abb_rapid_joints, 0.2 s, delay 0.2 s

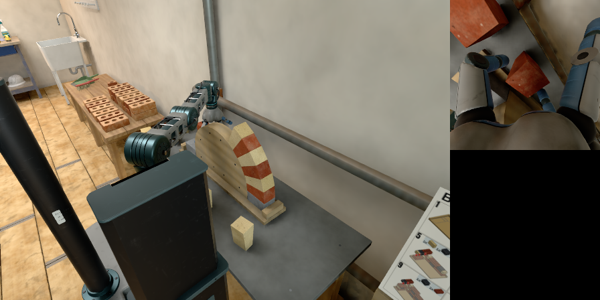R joints 43 13 86 8 1 86 116, 483 -578 86, 0 0 -100, -99 -12 0, 88, tips 0 -53 157, 124 0 138, 0 54 157, -124 0 138. Torso joints 595. Base. Camera -572 113 821, 68 -48 -56, -61 -79 -7
MoveAbsJ [43.4,13.3,85.8,7.8,0.9,86.1,115.6], vmax, fine, tool0;
g_MoveTo 88.0;
Set_thumb [0.0,-53.5,157.3];
Set_index [123.9,0.0,138.3];
Set_middle [0.0,53.5,157.3];
Set_ring [-124.1,0.0,138.1];
Set_torso [594.6];
Set_base [0.0,0.0,0.0];

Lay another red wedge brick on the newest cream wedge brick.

MoveAbsJ [43.1,13.7,85.9,7.6,0.5,86.3,115.8], vmax, fine, tool0;
g_MoveTo 58.2;
Set_thumb [0.0,-36.1,157.5];
Set_index [123.9,0.0,138.6];
Set_middle [0.0,36.9,157.5];
Set_ring [-123.4,0.0,138.7];
